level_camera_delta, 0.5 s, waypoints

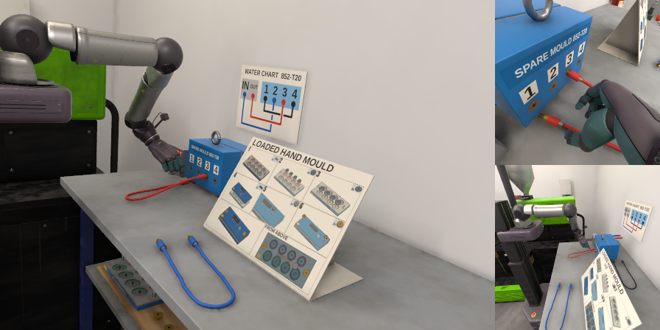R -222 404 1404, 28 90 35, 77 0 -63, 24, tips 15 20 124, 15 74 125, 6 44 74, -10 40 66, -22 39 59. Base. Camera 464, 3 24 97, 99 -11 0

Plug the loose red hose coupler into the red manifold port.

R512547517500503500490t500506500i500492500m500500500r500500500l500500499 B500500500
